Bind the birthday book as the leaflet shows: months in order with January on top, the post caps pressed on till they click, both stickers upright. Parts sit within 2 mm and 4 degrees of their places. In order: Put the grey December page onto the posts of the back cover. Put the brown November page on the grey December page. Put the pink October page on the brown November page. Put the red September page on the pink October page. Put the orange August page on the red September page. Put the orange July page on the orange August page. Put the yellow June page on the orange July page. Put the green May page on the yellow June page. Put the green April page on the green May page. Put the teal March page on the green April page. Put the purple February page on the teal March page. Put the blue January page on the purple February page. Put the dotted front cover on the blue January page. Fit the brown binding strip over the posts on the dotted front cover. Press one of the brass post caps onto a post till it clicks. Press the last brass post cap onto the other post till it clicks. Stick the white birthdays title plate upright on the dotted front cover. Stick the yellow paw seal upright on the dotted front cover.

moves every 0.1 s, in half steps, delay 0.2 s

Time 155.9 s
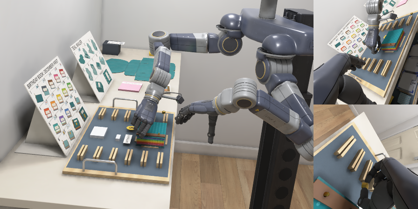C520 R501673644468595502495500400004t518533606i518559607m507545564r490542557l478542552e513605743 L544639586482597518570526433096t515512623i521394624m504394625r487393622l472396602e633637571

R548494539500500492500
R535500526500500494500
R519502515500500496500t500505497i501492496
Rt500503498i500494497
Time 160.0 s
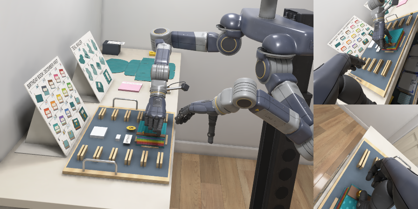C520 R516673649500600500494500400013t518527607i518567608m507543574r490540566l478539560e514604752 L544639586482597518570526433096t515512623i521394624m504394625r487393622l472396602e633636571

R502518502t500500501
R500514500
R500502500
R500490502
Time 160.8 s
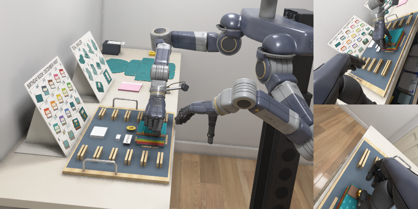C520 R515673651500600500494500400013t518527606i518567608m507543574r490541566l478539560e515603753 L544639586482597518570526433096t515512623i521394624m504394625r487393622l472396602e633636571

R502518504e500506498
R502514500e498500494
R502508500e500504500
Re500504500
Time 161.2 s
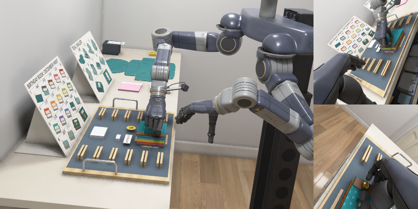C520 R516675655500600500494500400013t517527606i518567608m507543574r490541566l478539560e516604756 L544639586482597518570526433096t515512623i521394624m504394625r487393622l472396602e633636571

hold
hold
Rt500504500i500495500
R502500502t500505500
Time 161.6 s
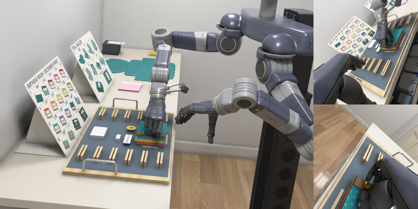C520 R516676654500600500494500400013t517527606i518567608m507543574r490541566l478539560e516604756 L544639586482597518570526433096t515512623i521394624m504394625r487393622l472396602e633636571

Ri500495500
R502498502i501495500
Ri500499500
Rt500501500i500500499
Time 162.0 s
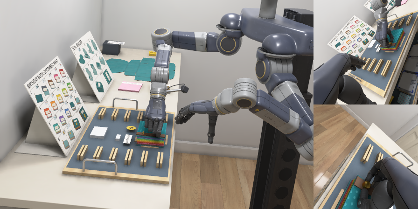C520 R516676654500600500494500400007t517531606i518563608m507543574r490541566l478539560e516604756 L544639586482597518570526433096t515512623i521394624m504394625r487393622l472396602e633636571

Rt500503500
Rt500504500
hold
Rt500499499i500498499r500500499l501500499
R502494500m500500498r500500498l501500498
R502492500r500500497
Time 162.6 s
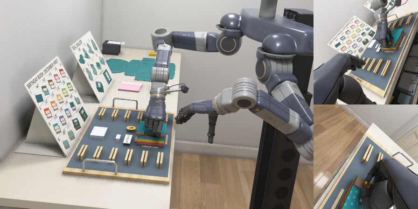C520 R516676655500600500494500400004t517535607i518563608m507543574r490541566l479539560e516604756 L544639586482597518570526433096t515512623i521394624m504394625r487393622l472396602e633636571

R502494502m500500497l500500498
Rt500501500
Rr500500499
hold
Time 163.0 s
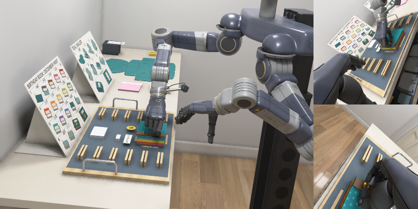C520 R516675654500600500494500400005t517533606i518562608m507543571r490540563l479539557e516604756 L544639586482597518570526433096t515512623i521394624m504394625r487393622l472396602e633636571

hold
Rt500498500i500501499m500500501
R502500502t500494500i500505500m500500502r500500502l500500502
Rt500491500i499508500m500500504
R502496502t500492501r500500502
R502486502i499504500r500500502l500500501
R502476506t500498500
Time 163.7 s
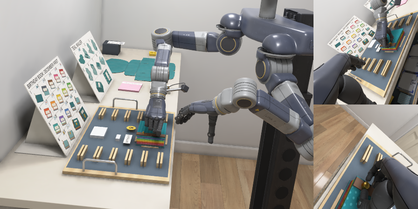C520 R516675654500600500494500400014t517527606i517568608m507543573r490540565l479539559e516604756 L544639586482597518570526433096t515512623i521394624m504394625r487393622l472396602e633636571

R502474530498502500500
R503480558496506500500e523482559
R505494584498506500500
R506506599500506500500
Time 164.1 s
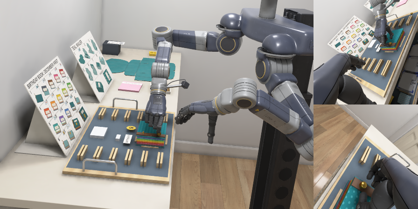C520 R516671657500600500493500400018t517524606i517570608m507543575r490540566l478539559e517602759 L544639586482597518570526433096t515512623i521394624m504394625r487393622l472396602e633636571

R508512605500506500500e561500592
R508514605502506500500e567496586
R506514605502506500500e574494578
R506514605504506498500e580494575
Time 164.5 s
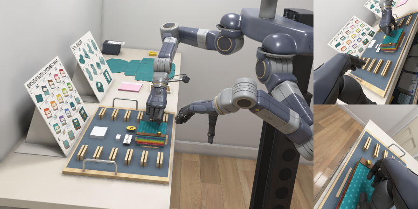C520 R517672677500600498488498401018t517524606i517570608m507543575r490540566l478539559e527600779 L544639586482597518570526433096t515512623i521394624m504394625r487393622l472396602e633636571

R508514605504508498500e586494567
R510514605504508498500e591494559
R510514605504508498500e595496552
R510514605504508500500e596500540
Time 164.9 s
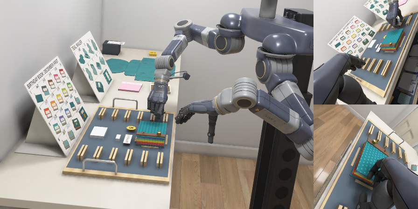C520 R518675700500600500483500401018t517524606i517570608m507543575r490540566l478539559e546599796 L544639586482597518570526433096t515512623i521394624m504394625r487393622l472396602e633636571

R510516603502508500500e600504534
R510516603500508500500e601512524
R510516597500510500500e595514516
R511518587500510500500e578512507
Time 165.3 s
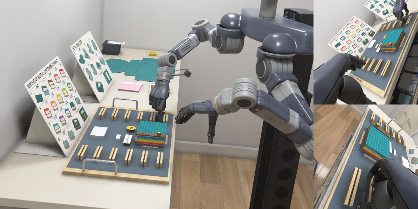C520 R520679726500600502476502403018t517524606i517570608m507543575r490540566l478539559e574600807 L544639586482597518570526433096t515512623i521394624m504394625r487393622l472396602e633636571

R508520567498508500500
R505518546498506500500
R505512524
hold
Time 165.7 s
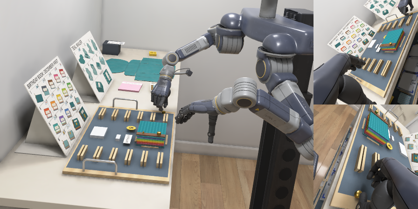C520 R522683743500600500469500405018t517524606i517570608m507543575r490540566l478539559e588604807 L544639586482597518570526433096t515512623i521394624m504394625r487393622l472396602e632636571

R502500500500500500500
hold
hold
R504508500t500504500i501496500
R506516498t500505500i501495500
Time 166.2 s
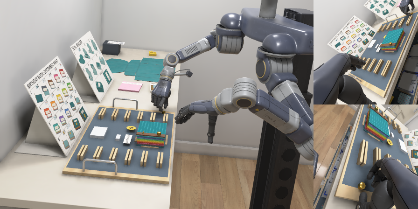C520 R522684745500600500468500405018t517524606i517570608m507543575r490540566l478539559e589605807 L544639586482597518570526433096t515512623i521394624m504394625r487393622l472396602e632636571

R506518500
R504516500i500495500
R502510500i500495500
Rt500502500i500495500
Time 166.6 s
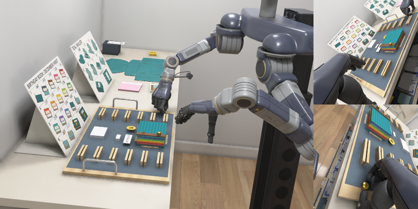C520 R523687745500600500468500405012t517528606i518566608m507543575r490540566l478539559e589607807 L544639586482597518570526433096t515512623i521394624m504394625r487393622l472396602e632636571

Rt500503500i500495500
Rt500504500i500495500
Rt500504500i500495500
R502498502t500500499i500499499
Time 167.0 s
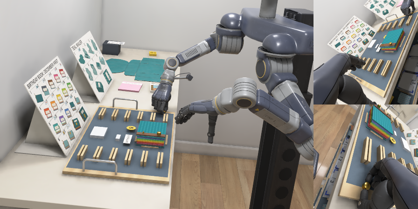C520 R523688745500600500468500405007t517530606i518560608m507543575r490540566l478539559e589607807 L544639586482597518570526433096t515512623i521394624m504394625r487393622l472396602e632636571

R502492502t501503498i501497498m500500498r500500498l500500499
R502486500t501506496i501494496m500500497r500500497l501500497
R502482500t501504498i501496498m500500497
R500482498t500504499i501494498m500500497r500500497l501501497e494484502
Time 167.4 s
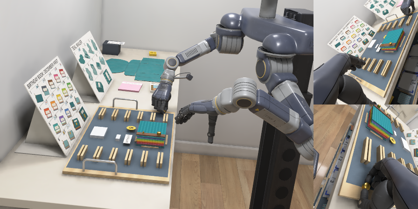C520 R523687745500600500468500405005t517531606i518559608m507543574r490540566l478539559e589607807 L544639586482597518570526433096t515512623i521394624m504394625r487393622l472396602e632636571

R497480486m500500497r500500497l501501498
R492478469502500498500t500503499i501495498m500500497r500500497l500500498
R483476445502498496500t500502499m500500497r500500497l500500498
R476478422502498496500m500500497l500500498
